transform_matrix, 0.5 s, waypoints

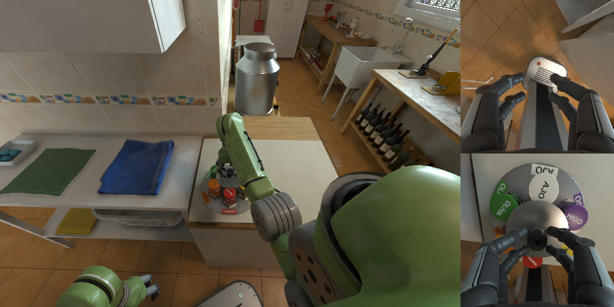R 510 -240 136, 0 0 -100, -32 -95 0, 30, tips 18 -23 147, 18 23 147, -18 23 147, -18 -23 147. L 244 188 75, 0 0 -100, 36 -93 0, 40, tips 18 28 147, 18 -28 146, -18 -28 146, -18 28 147. Base. Camera 103 -36 747, 61 -30 -74, -45 -89 0
right matrix: 0.947 -0.322 -0.003 0.510 -0.322 -0.947 0.000 -0.240 -0.003 0.001 -1.000 0.136; gripper: 0.030; thumb: 0.018 -0.023 0.147; index: 0.018 0.023 0.147; middle: -0.018 0.023 0.147; ring: -0.018 -0.023 0.147
left matrix: 0.933 0.359 0.003 0.244 0.359 -0.933 0.001 0.188 0.003 0.000 -1.000 0.075; gripper: 0.040; thumb: 0.018 0.028 0.147; index: 0.018 -0.028 0.146; middle: -0.018 -0.028 0.146; ring: -0.018 0.028 0.147
base: 0.000 0.000 0.000

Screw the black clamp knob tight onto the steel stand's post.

right matrix: 0.946 -0.324 -0.003 0.509 -0.324 -0.946 0.000 -0.241 -0.003 0.001 -1.000 0.136; gripper: 0.012; thumb: 0.018 -0.014 0.147; index: 0.018 0.013 0.147; middle: -0.018 0.014 0.147; ring: -0.018 -0.013 0.147
left matrix: 0.933 0.359 0.006 0.244 0.359 -0.933 0.001 0.188 0.006 0.001 -1.000 0.075; index: 0.018 -0.028 0.147; middle: -0.018 -0.028 0.147
